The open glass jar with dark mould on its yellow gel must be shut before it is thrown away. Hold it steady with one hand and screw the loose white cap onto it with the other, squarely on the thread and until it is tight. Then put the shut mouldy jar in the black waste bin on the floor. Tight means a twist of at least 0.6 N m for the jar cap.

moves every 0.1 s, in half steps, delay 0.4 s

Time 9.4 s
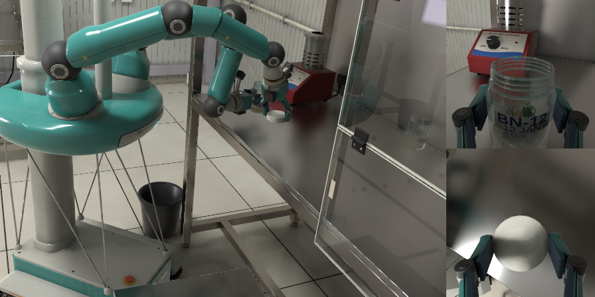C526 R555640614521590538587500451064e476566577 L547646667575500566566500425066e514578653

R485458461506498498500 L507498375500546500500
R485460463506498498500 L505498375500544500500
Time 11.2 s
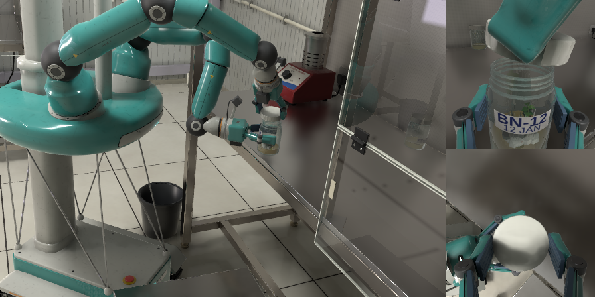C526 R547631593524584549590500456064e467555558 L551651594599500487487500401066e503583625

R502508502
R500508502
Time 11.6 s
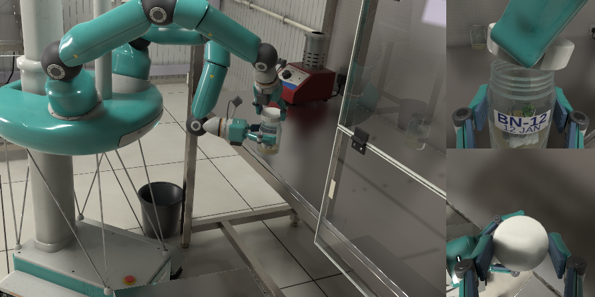C526 R548633592523584550590501456064e467556558 L551651594599500487487500401066e503583625

R500500504
R501498508
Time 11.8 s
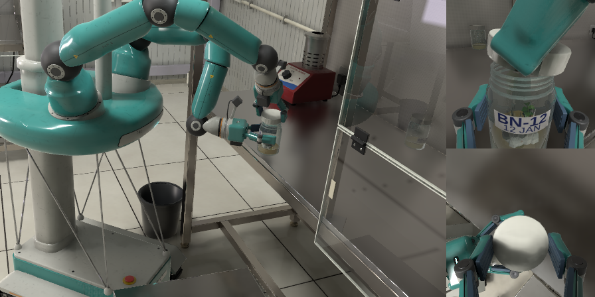C526 R548634593523584550590501456064e468557558 L551651594599500487487500401066e503583625

R503498510
R503500508494500502500
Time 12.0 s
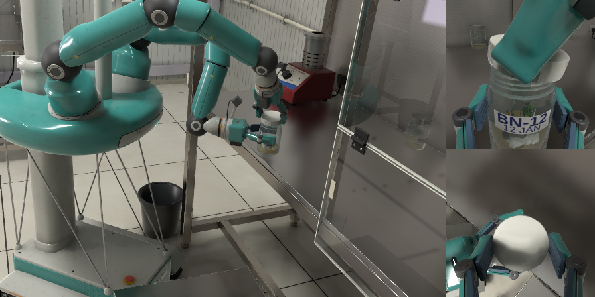C526 R548635593523584550590501456064e468557558 L551651594599500487487500401066e503583625

R502502506486500505500
R500504506483500507500
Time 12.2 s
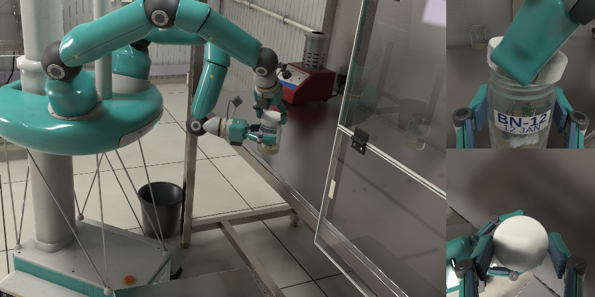C526 R548635593523584550590501456064e469557558 L551651594599500487487500401066e503583625

R500506504483500507500
R500508500486500505500
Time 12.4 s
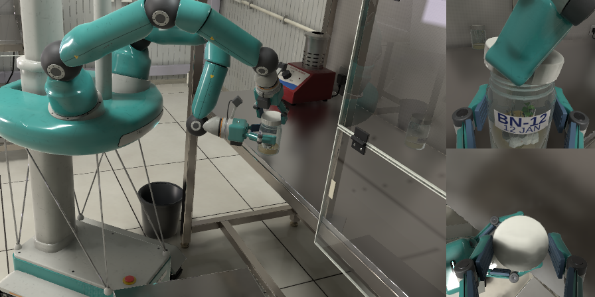C526 R548635594523584549590501456064e469558559 L551651595599500487487500401066e503583625

R498510500492500503510
R498506500488500507504
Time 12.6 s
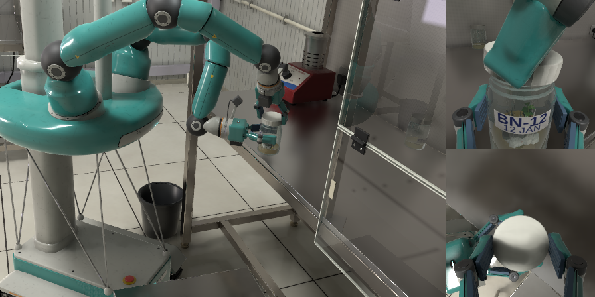C526 R549636594521588544590500456064e470558561 L551651595599500487487500401066e503583625

R500500502477500512500
R500498504469500514500
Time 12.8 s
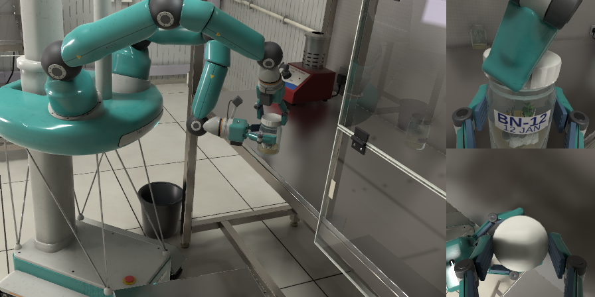C526 R549637594518591538590500456064e471559563 L551651595599500487487500401066e503583625

R500496506467500515500
R500498506467500515500
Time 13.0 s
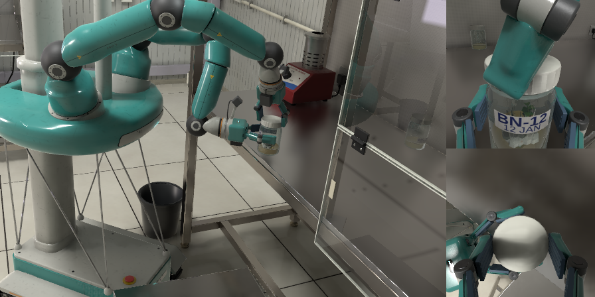C526 R549638594517592536590500456067e471560564 L551651594599500487487500401066e503583625

R500498506467500515500
R500498504475500510500
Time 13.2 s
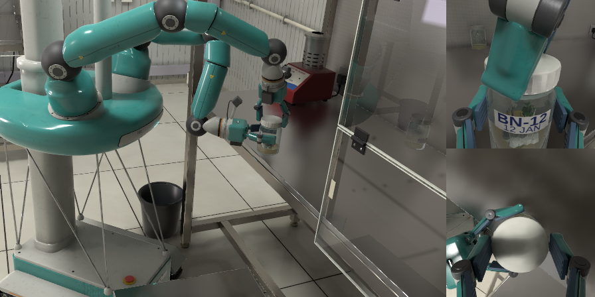C526 R549638594512596526590501457068e473562568 L551651594599500487487500401066e503583625

hold
hold
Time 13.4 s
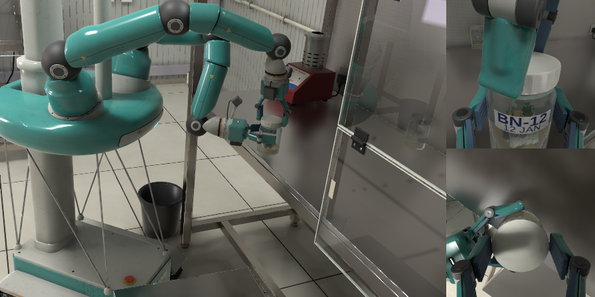C526 R549638595506599514590500456068e475565573 L551651594599500487487500401066e503583625

R498498500500500500477
hold
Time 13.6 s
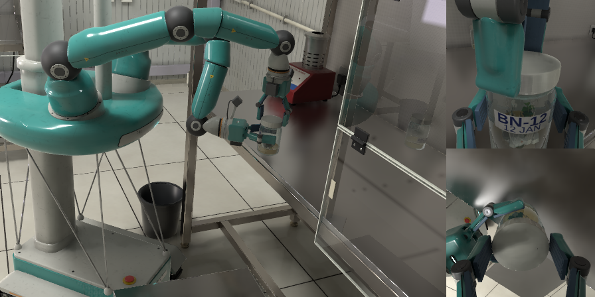C526 R549638596501600503590500456068e478570579 L551651594599500487487500401066e503583625

hold
hold
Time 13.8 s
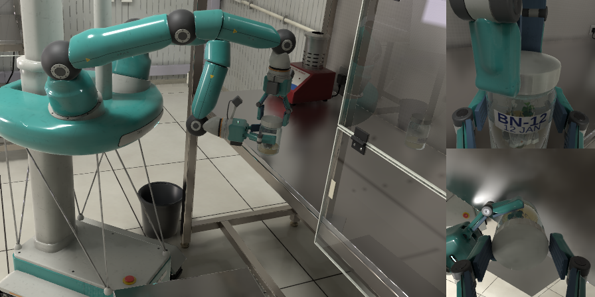C526 R549638595501600500590500456068e479573582 L551651594599500487487500401066e503583625

hold
hold
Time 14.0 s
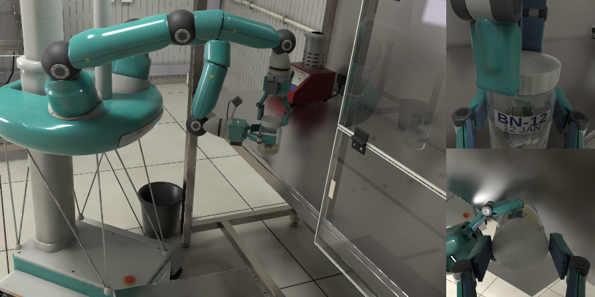C526 R549638595500600500590500456065e479573582 L551651594599500487487500401066e503583625

hold
hold
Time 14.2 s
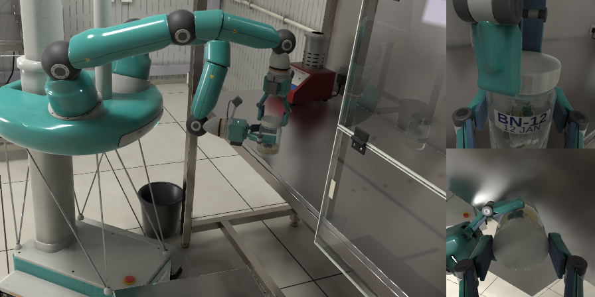C526 R549638595500600500590500456064e479573582 L551651594599500487487500401066e503583625

R498498500500526500500
R498500500500558500500
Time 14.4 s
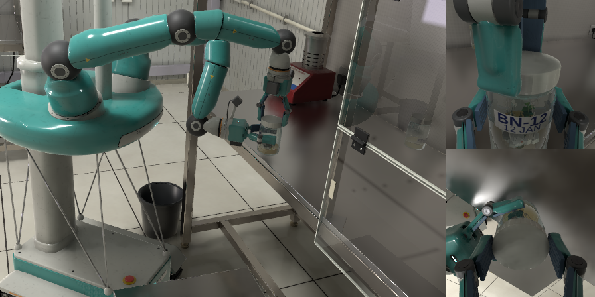C526 R549638595500600500590500456064e479573582 L551651594599500487487500401066e503583625

R498500500500584500500
R498502502502602500500
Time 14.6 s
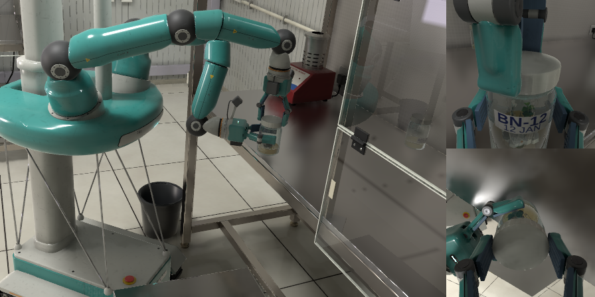C526 R549638595500600500590500456064e479573582 L551651594599500487487500401066e503583625

R498502502502610502500
R498502502502612502500
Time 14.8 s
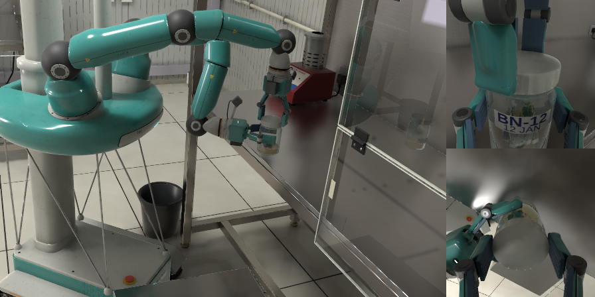C526 R549638595500600500583500445064e479573582 L551651594599500487487500401066e503583625

R498502502502612500500
R496502504502614500500
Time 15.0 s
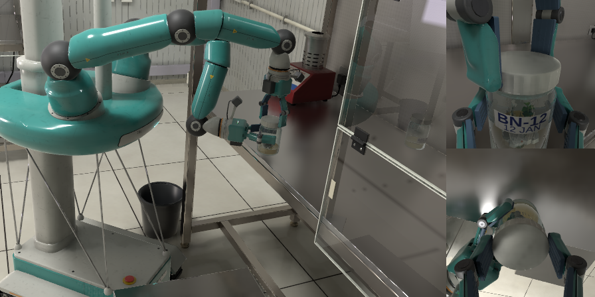C526 R549638595501600500560499420064e479573582 L551651594599500486486500401066e503583625

R498502504502614500500
R498502504504612500500
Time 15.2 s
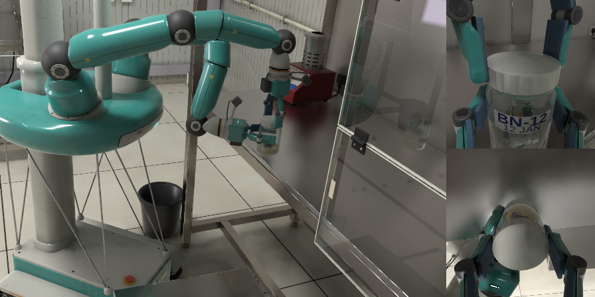C526 R549639595500600500523500403064e479573582 L551651595599500487487500401066e503583625

R498502506504612500500
R498502506502612500500
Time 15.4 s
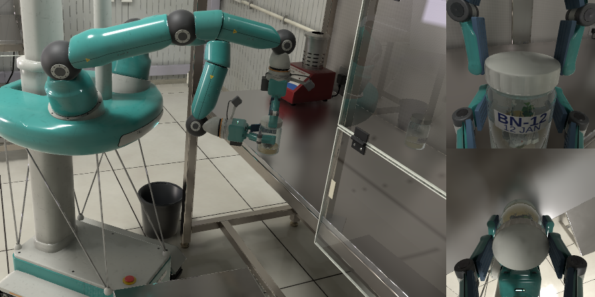C526 R549639595501600499481499402064e479573582 L551651595599499487487500401066e503583625

R500502506502612498500
R500502506504608498500
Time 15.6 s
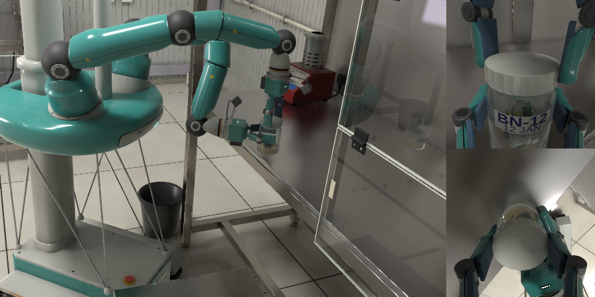C526 R549639595500600499443499418064e479573582 L551651595599499487487500401066e503583625

R500502506504588498500
R500500506502564498500
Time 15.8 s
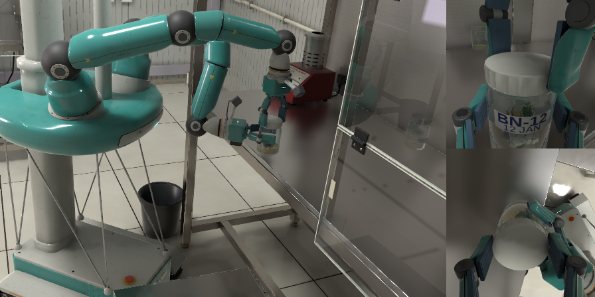C526 R549639595500600499414499448064e479573582 L551651595599499487487500401066e503583625

R503500508502552498500
R503500508502546498500
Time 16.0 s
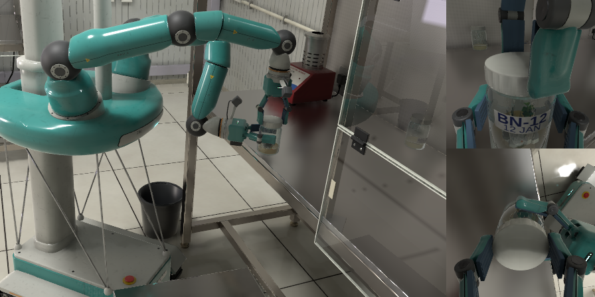C526 R549639595499600499401499487064e479574582 L551651595599499487487500401066e503583625

R502500506502536498500
R502500506502526498500
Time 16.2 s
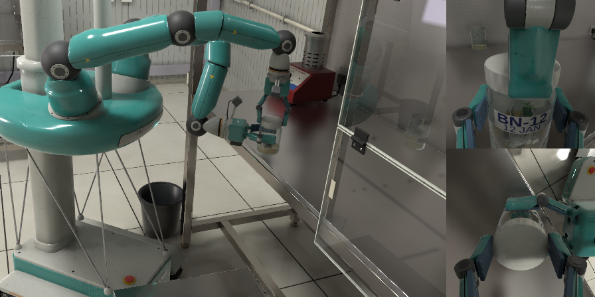C526 R549639595499600500401499516064e479573582 L551651595599500486486500401066e503583625

R500498500500498500500 L500496500500500500500
hold
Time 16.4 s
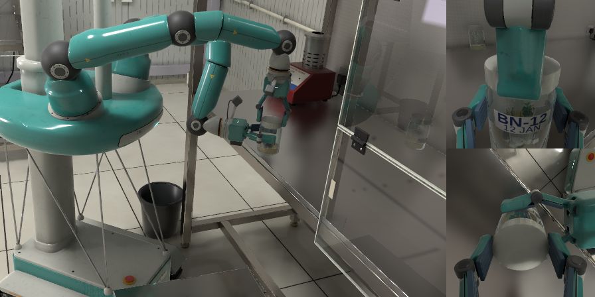C526 R549639595499600500405499531064e479573582 L551651595599500485485500401066e504583626

L498496498
hold
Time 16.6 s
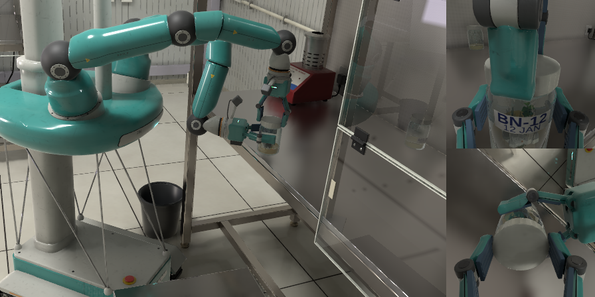C526 R549639595499600500408499540064e479574582 L551651595599500484484500401066e504583626

hold
R498498500500496500522 L498498500500504500530
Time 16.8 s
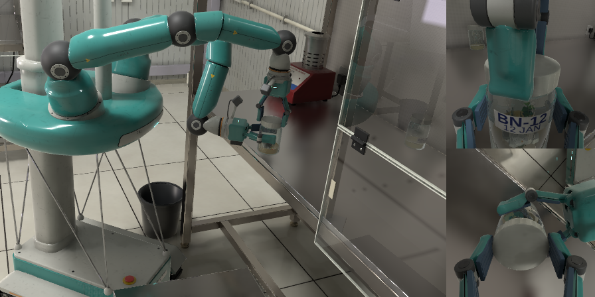C526 R549639595499600500408499540064e479574582 L551651595599500485485500401066e504583626

hold
hold
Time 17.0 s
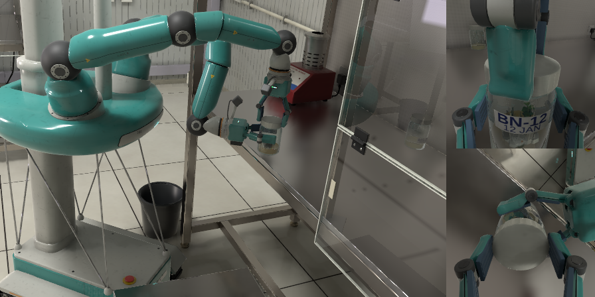C526 R549639595499600500408499539064e479574582 L551651595599500486486500401066e504583626

hold
hold
hold
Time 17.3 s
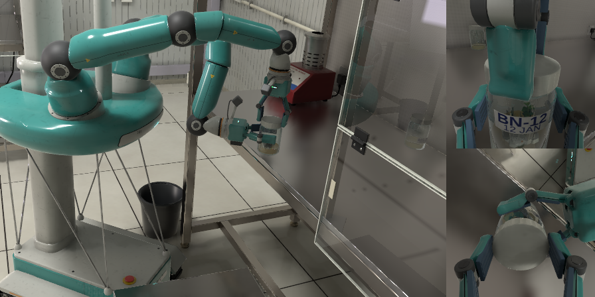C526 R549639595499600500408499539064e479574582 L551651595599500486486500401066e503583626

R500494500500500500503 L498496500
R498474500 L482498503502502506500
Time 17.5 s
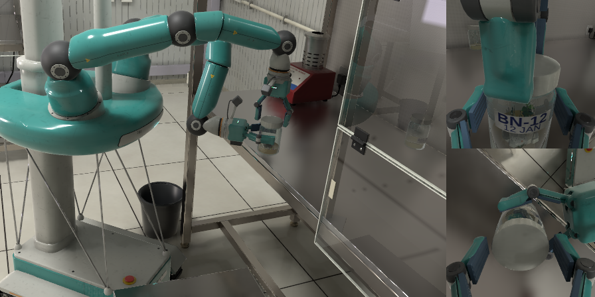C526 R549639595499600500408499538082e479574582 L551651595599500484484500401080e504583626

R496450498500500500504 L462500507507504512500
R483442467500498498500 L452498506509506519500
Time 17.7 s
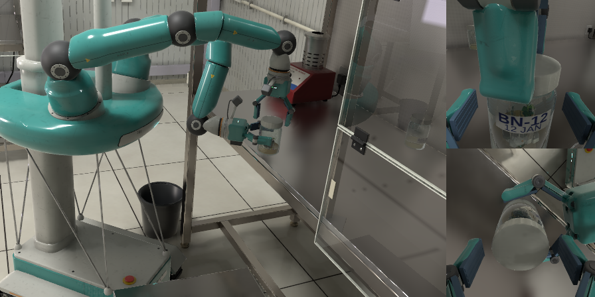C526 R549639595499600500407499538086e479574582 L551651595599500484484500401096e504583626

R469452428500496498500 L452496502510506525500
R458468399500494498500 L466486501504500528500
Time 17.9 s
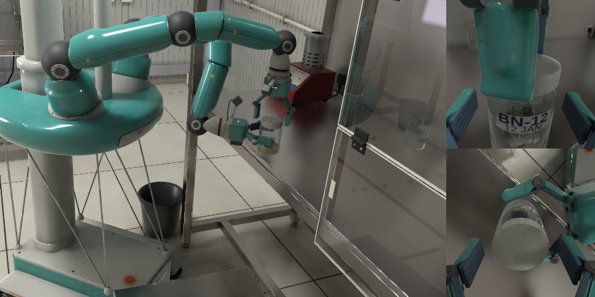C526 R549639595499600500407499538086e479574582 L551651595599500484484500401096e504583626

R452482389500492500500 L484478501496494528500
R448488390500492500500 L496472504488488527500
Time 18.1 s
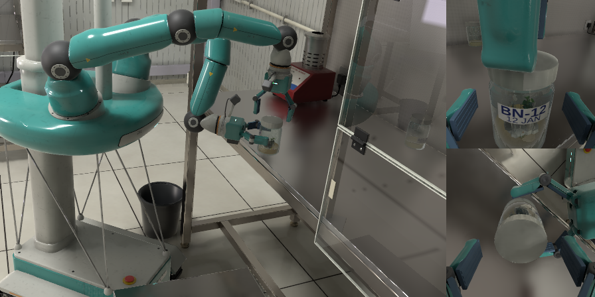C526 R549634594499600500408499538090e478572582 L547651596598504482482502402096e503580626

R446492390500492500500 L500470504482482523500
R444494392500490500500 L502470504475480520500
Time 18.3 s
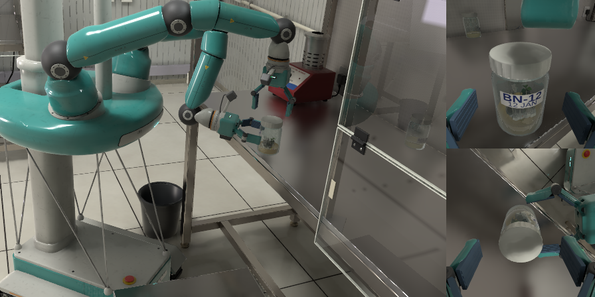C526 R546629587500600500407500537090e475564576 L542651596597514480480503402096e500574625

R442496392500490500500 L504472506471480516500
R444496396498490500500 L509474507469476514500
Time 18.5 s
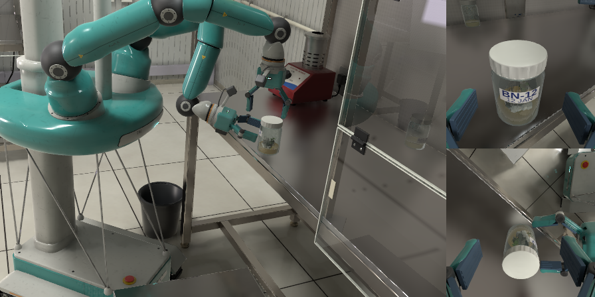C526 R541627575500600500406500534090e470557567 L540649596595524482481500402096e497567626

R446496400498490502500 L511476509465470513500
R456496417500494502500 L517476513461458515500
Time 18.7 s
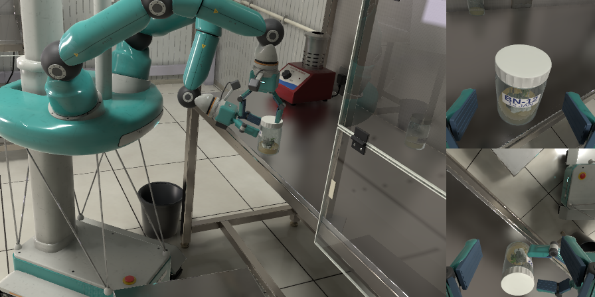C526 R535627563500600500405500531090e465551559 L540646596594532486488492401096e494560628

R467498440500496500500 L525476516457446517500
R482498469 L527480514455438521500
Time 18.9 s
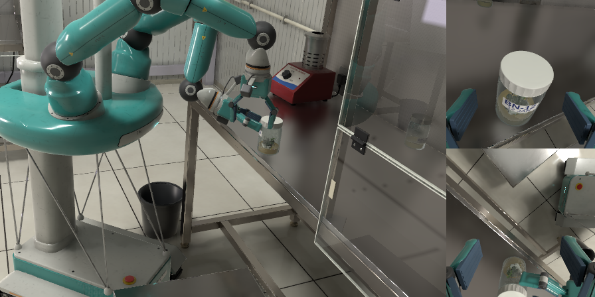C526 R529626551501600500404501527090e459548552 L541643597593536489496481402096e492555630

L523484512456436525500
R498496500 L519484513456436529500
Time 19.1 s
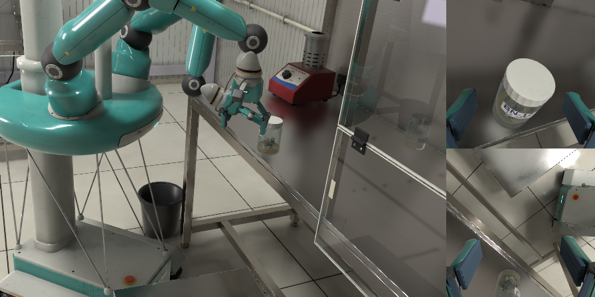C526 R523626540500600500403500523090e454546546 L542641598592540495508469405096e490552631

L515484511456436533500
L511480507459438537500
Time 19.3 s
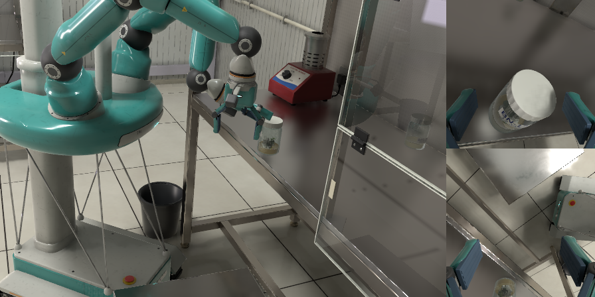C526 R519626533501600500402500522090e451545543 L545639599589546506529455415096e489550632

L506476502457440539500
L500476496457442541500
